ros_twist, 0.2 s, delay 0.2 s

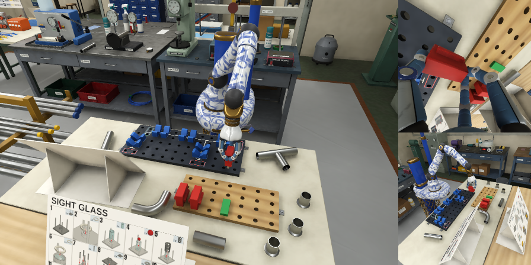R 539 146 120, 24 2 -97, 97 1 24, 49, tips 0 -80 146, 7 5 147, -7 4 147. Base. Camera 1297 224 818, -77 -21 -60, -25 97 -1

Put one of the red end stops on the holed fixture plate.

twist: {linear: {x: -0.219, y: 0.038, z: -0.009}, angular: {x: 0.00, y: 0.00, z: 0.00}}
gripper: {position: 0.033}
thumb: {thumb_x: 0.000, thumb_y: 0.000, thumb_z: 0.000}
index: {index_x: 0.000, index_y: 0.000, index_z: 0.000}
middle: {middle_x: 0.000, middle_y: 0.000, middle_z: 0.000}
cmd_vel: {linear: {x: 0.000, y: 0.000}, angular: {z: 0.00}}
